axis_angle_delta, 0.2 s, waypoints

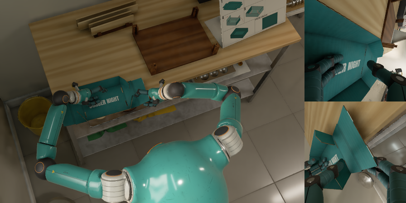R 460 -38 33, 39 50 -77, -47 -61 -64, 50, tips 0 -34 146, 12 33 147, -12 33 147. L 546 139 40, 11 -77 -63, 7 -63 78, 50, tips 0 34 146, 12 -33 147, -12 -33 147. Base. Camera -224 311 1642, 37 -22 -90, -39 -92 7

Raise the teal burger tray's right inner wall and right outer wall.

right position: 0.3 3.6 5.7; rotation: 0.07 0.05 1.00 1.4; gripper: 4.9; thumb: 0.0 0.0 0.0; index: 0.0 -0.1 0.0; middle: 0.0 0.0 0.0
left position: 0.0 0.1 -0.7; rotation: -0.77 0.60 -0.22 0.6; gripper: 5.7; thumb: 0.0 0.0 0.0; index: 0.0 -0.5 0.0; middle: 0.0 -1.2 0.0
base: 0.0 -0.1 0.0
